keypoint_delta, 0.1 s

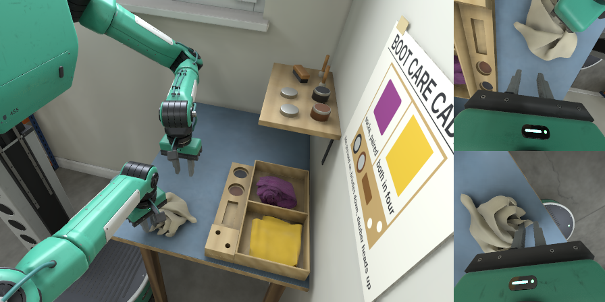R -180 707 445, 0 100 -1, -65 -1 -76, 18. L -90 606 579, 6 100 -1, -97 7 23, 34. Base. Camera 731, 5 66 75, 100 -7 0

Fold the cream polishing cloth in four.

R499498499510499511490499488 L500500500 B500500500
